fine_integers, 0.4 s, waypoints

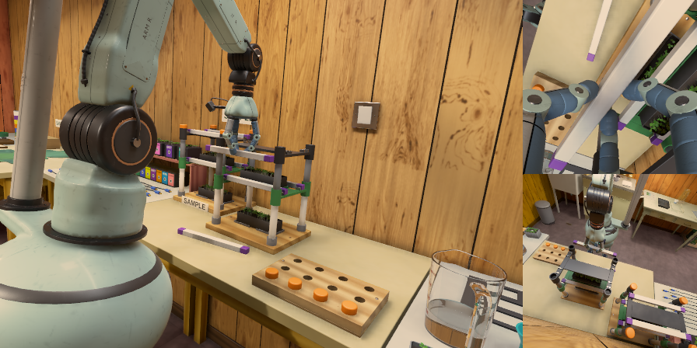R 375 57 287, 0 1 -100, 100 1 0, 25, tips 0 -20 146, 18 11 147, -19 10 146. Base. Camera -312 -557 401, 78 60 -19, 62 -78 8
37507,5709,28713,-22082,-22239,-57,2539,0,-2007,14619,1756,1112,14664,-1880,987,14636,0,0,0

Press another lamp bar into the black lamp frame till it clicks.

43291,6447,34713,-21950,-22483,-95,1088,0,-1157,14293,1258,597,14402,-1290,415,14312,-43,-1,1
